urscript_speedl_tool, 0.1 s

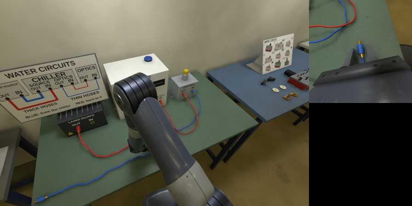R 60 751 407, 63 68 37, 51 0 -86, 35. Base. Camera 772, 0 72 69, 100 0 0

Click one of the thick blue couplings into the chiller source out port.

speedl(in_tool([-0.009, -0.003, 0.011, 0.00, 0.00, 0.00]), a=5)
rq_move(173)
set_base([0.000, 0.000, 0.00])
